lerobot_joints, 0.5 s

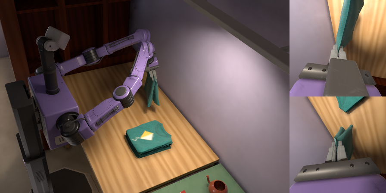R joints 112 1 91 47 -51 -122 19, 640 -35 1099, 31 -14 -94, -87 37 -34, 7. L joints 100 5 122 35 -73 -120 -46, 701 101 1099, 31 -14 -94, -86 37 -34, 7. Torso joints 671. Base. Camera -170 -1185 2119, 42 64 -64, 87 -49 8
{"right_j1.pos": 112.1, "right_j2.pos": 1.5, "right_j3.pos": 90.6, "right_j4.pos": 46.9, "right_j5.pos": -51.0, "right_j6.pos": -122.3, "right_j7.pos": 19.0, "right_grip.pos": 8, "left_j1.pos": 100.4, "left_j2.pos": 4.8, "left_j3.pos": 121.8, "left_j4.pos": 34.6, "left_j5.pos": -72.7, "left_j6.pos": -119.6, "left_j7.pos": -45.5, "left_grip.pos": 8, "t1.pos": 671.3, "forward.pos": 0.0, "left.pos": 0.0, "turn_left.pos": 0.0}

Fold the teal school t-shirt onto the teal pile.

{"right_j1.pos": 112.2, "right_j2.pos": 1.5, "right_j3.pos": 90.5, "right_j4.pos": 47.2, "right_j5.pos": -51.0, "right_j6.pos": -122.0, "right_j7.pos": 19.6, "right_grip.pos": 6, "left_j1.pos": 100.4, "left_j2.pos": 5.1, "left_j3.pos": 121.8, "left_j4.pos": 35.2, "left_j5.pos": -72.6, "left_j6.pos": -119.6, "left_j7.pos": -45.4, "left_grip.pos": 6, "t1.pos": 671.4, "forward.pos": -0.1, "left.pos": 0.0, "turn_left.pos": -15.0}
